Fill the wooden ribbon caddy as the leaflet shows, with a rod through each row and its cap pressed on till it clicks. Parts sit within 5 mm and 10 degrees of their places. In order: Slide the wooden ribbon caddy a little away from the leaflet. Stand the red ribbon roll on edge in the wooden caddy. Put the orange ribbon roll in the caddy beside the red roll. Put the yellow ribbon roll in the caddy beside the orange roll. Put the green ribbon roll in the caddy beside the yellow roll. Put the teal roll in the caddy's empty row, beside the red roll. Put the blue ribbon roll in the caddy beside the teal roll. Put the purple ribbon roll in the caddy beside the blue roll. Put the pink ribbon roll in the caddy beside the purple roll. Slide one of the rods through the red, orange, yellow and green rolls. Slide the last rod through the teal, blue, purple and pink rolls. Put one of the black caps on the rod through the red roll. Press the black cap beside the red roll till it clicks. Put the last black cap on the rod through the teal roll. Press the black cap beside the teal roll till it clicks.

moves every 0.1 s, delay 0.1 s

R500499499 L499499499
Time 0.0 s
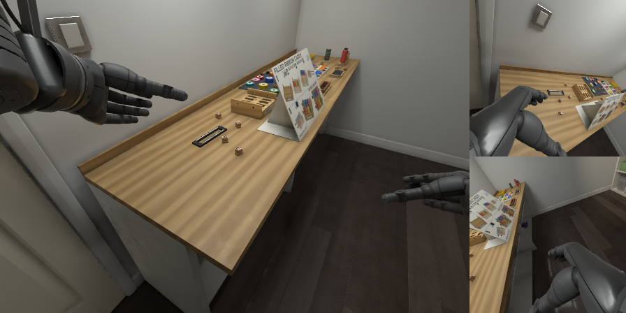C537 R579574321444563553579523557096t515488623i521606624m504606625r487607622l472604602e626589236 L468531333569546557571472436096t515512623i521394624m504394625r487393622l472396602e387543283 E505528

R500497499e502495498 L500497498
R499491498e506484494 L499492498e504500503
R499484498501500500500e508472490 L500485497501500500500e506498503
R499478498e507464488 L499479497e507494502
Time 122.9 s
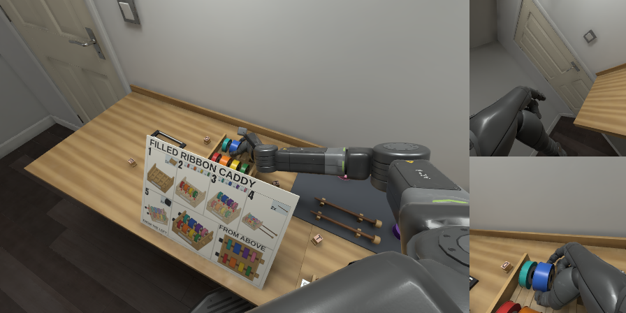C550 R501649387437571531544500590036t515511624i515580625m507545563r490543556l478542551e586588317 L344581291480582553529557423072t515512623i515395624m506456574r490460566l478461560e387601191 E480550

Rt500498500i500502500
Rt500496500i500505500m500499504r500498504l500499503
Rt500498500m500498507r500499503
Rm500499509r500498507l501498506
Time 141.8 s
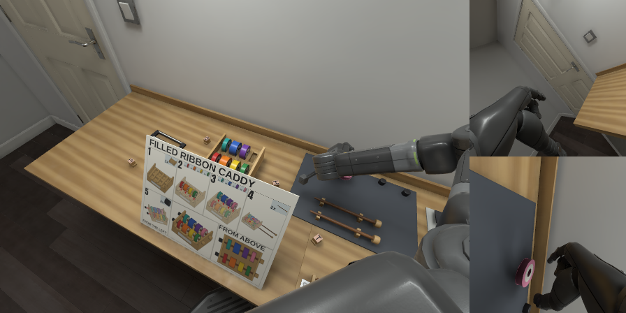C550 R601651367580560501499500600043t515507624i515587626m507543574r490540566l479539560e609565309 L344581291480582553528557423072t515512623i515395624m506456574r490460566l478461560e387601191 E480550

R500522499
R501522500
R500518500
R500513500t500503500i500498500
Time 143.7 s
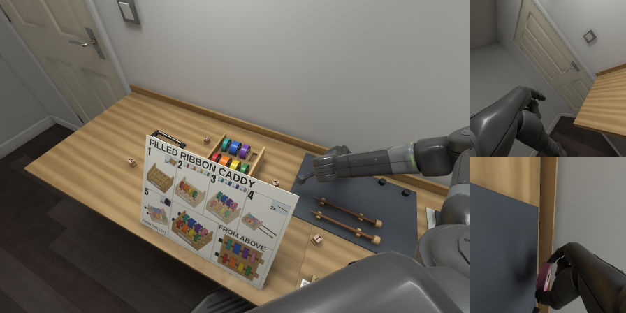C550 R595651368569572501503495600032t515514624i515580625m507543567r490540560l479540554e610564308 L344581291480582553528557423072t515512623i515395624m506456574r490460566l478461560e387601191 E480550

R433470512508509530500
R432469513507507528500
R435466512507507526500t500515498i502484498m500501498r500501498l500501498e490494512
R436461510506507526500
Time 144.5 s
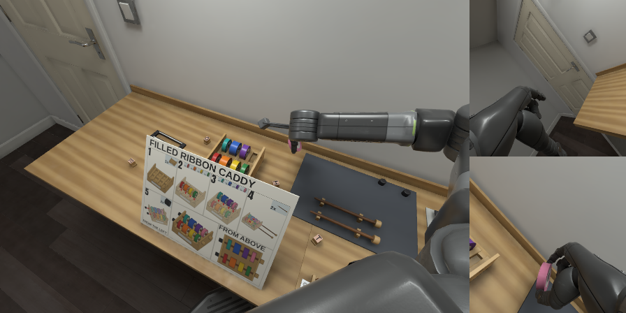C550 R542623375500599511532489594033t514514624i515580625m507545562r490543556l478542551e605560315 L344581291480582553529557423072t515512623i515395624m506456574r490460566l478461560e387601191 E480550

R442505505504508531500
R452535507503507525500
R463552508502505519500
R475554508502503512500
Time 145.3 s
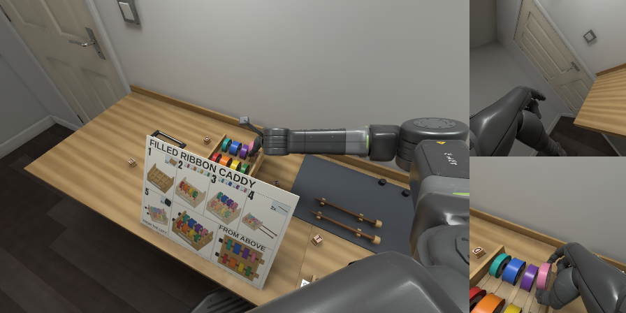C550 R517643379463591518544501590033t514514624i515580625m507545562r490543556l478542551e593574319 L344581291480582553529557423072t515512623i515395624m506456574r490460566l478461560e387601191 E480550

hold
hold
Rt502515498
hold
R502499500e500496501
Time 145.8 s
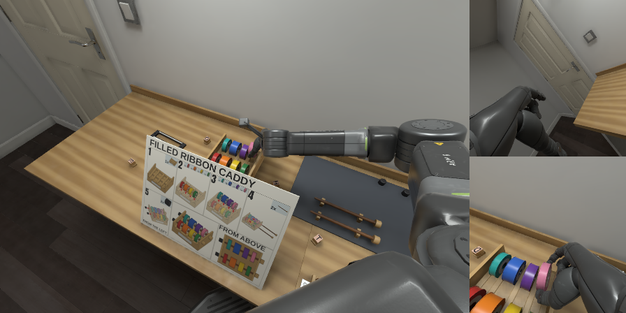C550 R517643379463591518544500590033t515514624i515580625m507545562r490543556l478542551e593574319 L344581291480582553529557423072t515512623i515395624m506456574r490460566l478461560e387601191 E480550

hold
hold
R501500500
hold
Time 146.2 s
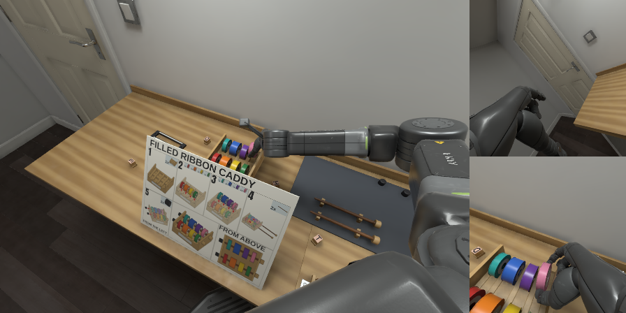C550 R517643379463591518544500590033t515514624i515580625m507545562r490543556l478542551e593573320 L344582291480582553529557423072t515512623i515395624m506456574r490460566l478461560e388602191 E480550

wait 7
R500503500
R500507500
R500510500
R499509500
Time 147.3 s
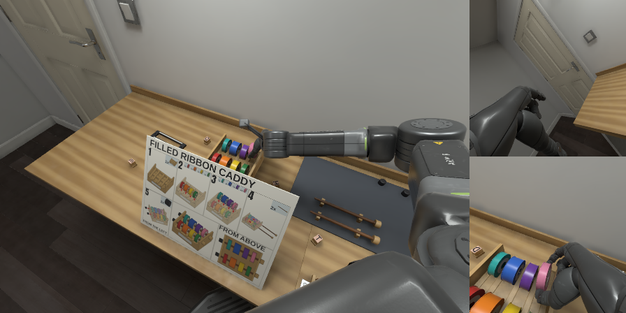C550 R517645379463591518544500590033t515514624i515580625m507545562r490543556l478542551e593575320 L344582291480582553529557423072t515512623i515395624m506456574r490460566l478461560e388602191 E480550

R497506501
R496503502
R497503502
R500504500501500501500
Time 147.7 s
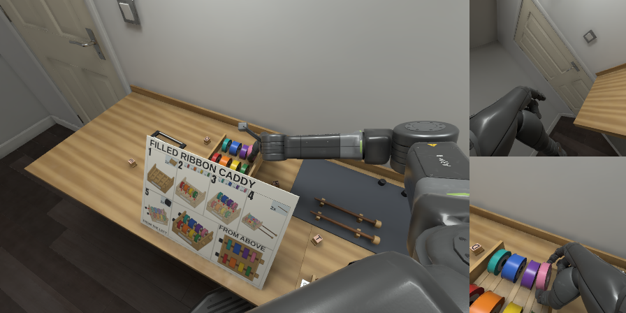C550 R516647380463591518544500590033t515514624i515580625m507545562r490543556l478542551e591576320 L344582291480582553529557423072t515512623i515395624m506456574r490460566l478461560e388602191 E480550

R504505499502500503500
R506504498503500506500
R507503498504500507500
R506503497504500508500
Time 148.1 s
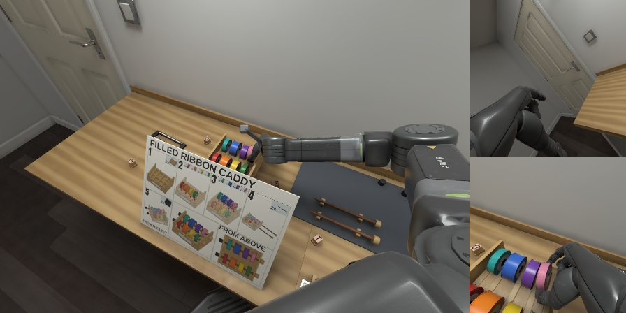C550 R517649379459589520544500590033t515514624i515580625m507545562r490543556l478542551e594577318 L344582291480582553529557423072t515512623i515395624m506456574r490460566l478461560e388602191 E480550

hold
R502501498
hold
hold
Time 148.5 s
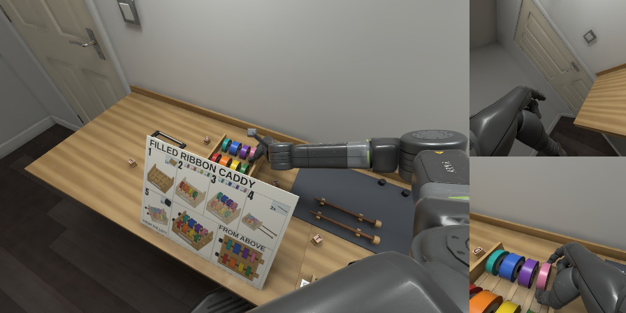C550 R518649379454586523544500590033t515514624i515580625m507545562r490543556l478542551e595578316 L344582291480582553529557423072t515512623i515395624m506456574r490460566l478461560e387602191 E480550

hold
hold
hold
hold
hold
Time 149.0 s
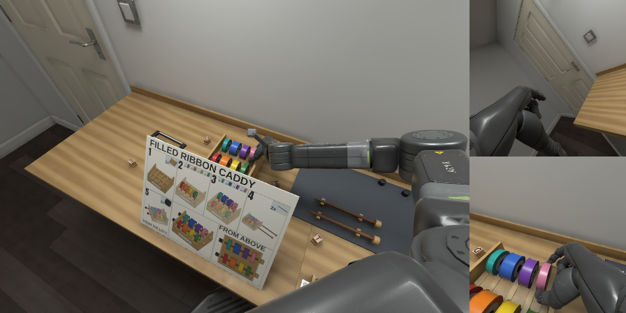C550 R518649379454586523544500590033t515514624i515580625m507545562r490543556l478542551e596578316 L344582291480582553529557423072t515512623i515395624m506456574r490460566l478461560e388602191 E480550

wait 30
Rt500516498
hold
hold
hold
hold
hold
hold
hold
hold
hold
hold
hold
hold
hold
hold
hold
hold
hold
hold
hold
hold
hold
hold
hold
hold
hold
hold
hold
hold
Re502512493
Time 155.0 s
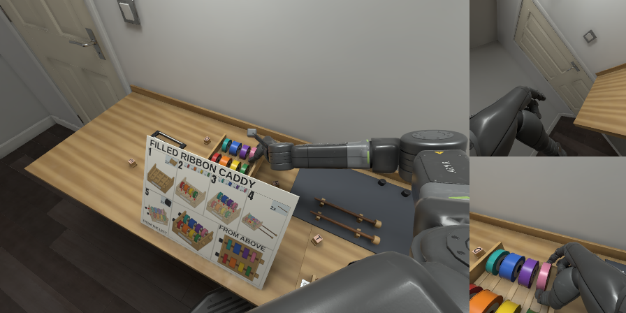C550 R518649379454586523544500590033t515514624i515580625m507545562r490543556l478542551e596578316 L344582291480582553529557423072t515512623i515395624m506456574r490460566l478461560e388602191 E480550

Re503520488
Re503525484
Re502524484
Re500525483
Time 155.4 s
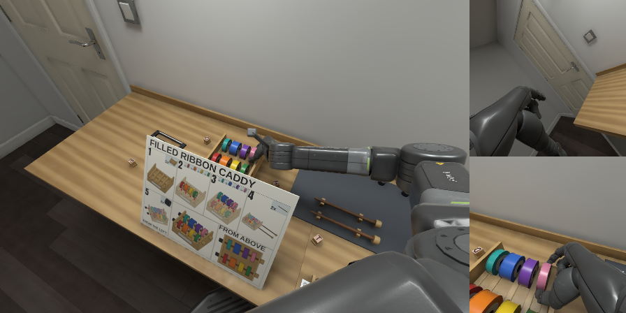C550 R518649379454586523544500590033t515514624i515580625m507545562r490543556l478542551e597586311 L344581291480582553528557423072t515512623i515395624m506456574r490460566l478461560e387601191 E480550

Re499526483
Re497526482
Re495526482
R500499500e494526481
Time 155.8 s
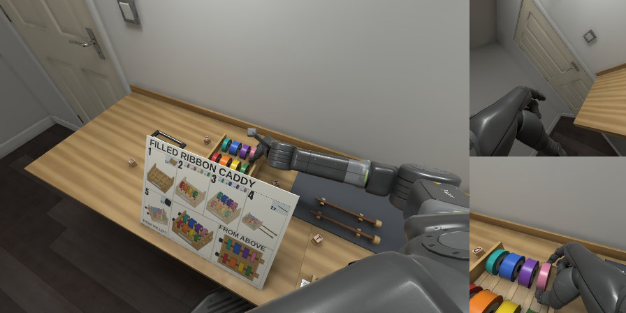C550 R518649379454586523544500590033t515514624i515580625m507545562r490543556l478542551e596595305 L344581291480582553529557423072t515512623i515395624m506456574r490460566l478461560e387601191 E480550

Re491528480
Re489528479
Re487528479
Re484528478
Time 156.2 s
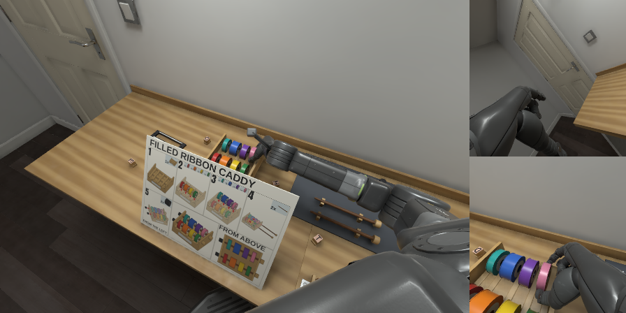C550 R518649379454586523544500590033t514514624i515580625m507545562r490543556l478542551e592605297 L344581291480582553529557423072t515512623i515395624m506456574r490460566l478461560e387601191 E480550

Re484525480
hold
R501500500
hold
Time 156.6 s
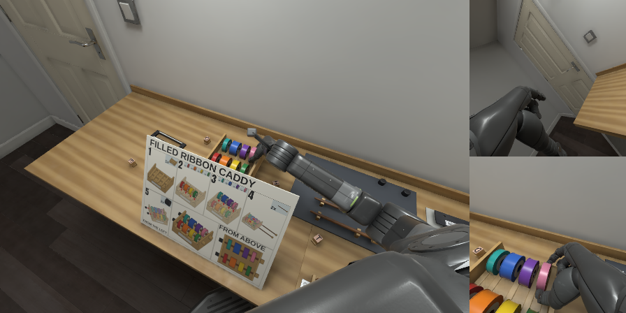C550 R518649379454586523544500590033t515514624i515580625m507545562r490543556l478542551e588612292 L344581291480582553529557423072t515512623i515395624m506456574r490460566l478461560e387601191 E480550

hold
Rt501509499i500491499
Rt500502500i500498500
Rt500499500i500501500
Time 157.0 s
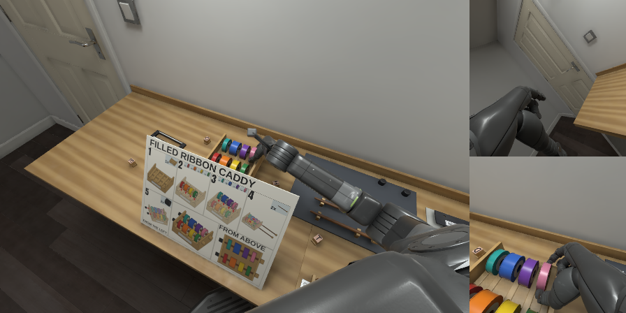C550 R518649379454586523544500590034t515514624i515580625m507545562r490543556l478542551e588611292 L344581291480582553529557423072t515512623i515395624m506456574r490460566l478461560e387601191 E480550

Rt500499500i501501500
Rt500498500i500502500
Rt500498500i500502500
Rt500495500i500504500m500499503r500498502l500499502
